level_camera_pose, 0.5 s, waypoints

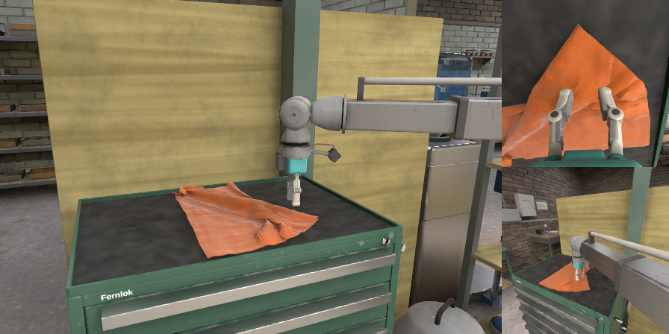R 97 285 816, 0 100 0, 18 1 -98, 29. Camera 1306, 0 25 97, 100 0 0
R524571454500600500518501402029

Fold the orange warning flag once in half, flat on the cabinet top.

R524583454500600501518501402029
